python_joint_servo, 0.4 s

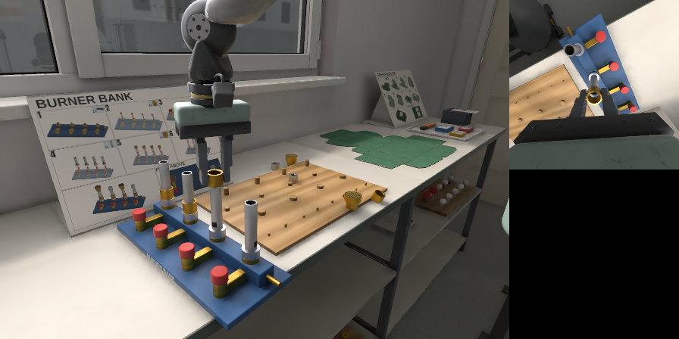R joints 26 43 -8 88 7 50 53, 537 -307 164, 0 -1 -100, 100 0 0, 26. Torso joints 544. Base. Camera 655 156 358, -35 -86 -36, -93 37 1
arm.servo_j([0.457, 0.743, -0.141, 1.532, 0.121, 0.870, 0.931])
arm.gripper.move(0.026)
torso.move(0.544)
base.move(0.000, 0.000, 0.000)

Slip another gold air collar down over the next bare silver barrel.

arm.servo_j([0.461, 0.799, -0.136, 1.542, 0.131, 0.805, 0.924])
arm.gripper.move(0.000)
